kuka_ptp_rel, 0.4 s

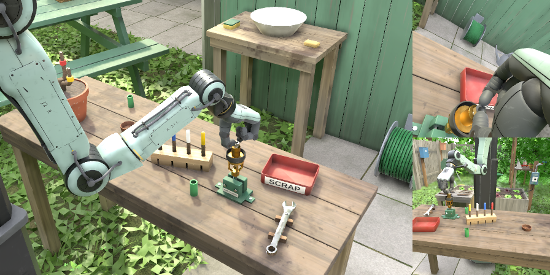R joints 32 6 111 6 -81 -9, 541 -246 185, 0 -1 -100, 93 -38 0, 2, tips 22 39 129, 24 70 131, 8 52 83, -13 49 74. Torso joints 736. Camera -403 -672 911, 72 40 -56, 48 -88 -1

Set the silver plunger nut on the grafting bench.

PTP_REL {A1 6.55, A2 5.90, A3 -7.82, A4 20.04, A5 -8.76, A6 -33.10}
GRIP(0.5)
SET_thumb({thumb_x 0.5, thumb_y 1.8, thumb_z -0.7})
SET_index({index_x 0.1, index_y -2.1, index_z -0.8})
SET_middle({middle_x 0.0, middle_y 0.7, middle_z -3.7})
SET_ring({ring_x 0.0, ring_y 1.1, ring_z -4.3})
